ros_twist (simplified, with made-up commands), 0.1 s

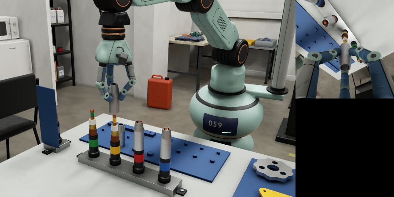R 593 -221 227, 0 0 -100, 22 -98 0, 20, tips 0 -17 146, 16 9 146, -16 10 146. Base. Camera 1252 136 469, -88 -35 -32, -37 93 2

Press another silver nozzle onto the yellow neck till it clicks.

twist: {linear: {x: 0.001, y: 0.001, z: -0.006}, angular: {x: 0.00, y: 0.00, z: 0.00}}
gripper: {position: 0.006}
thumb: {thumb_x: 0.000, thumb_y: 0.000, thumb_z: 0.000}
index: {index_x: 0.000, index_y: 0.000, index_z: 0.000}
middle: {middle_x: 0.000, middle_y: 0.000, middle_z: 0.000}
cmd_vel: {linear: {x: 0.000, y: 0.000}, angular: {z: 0.00}}
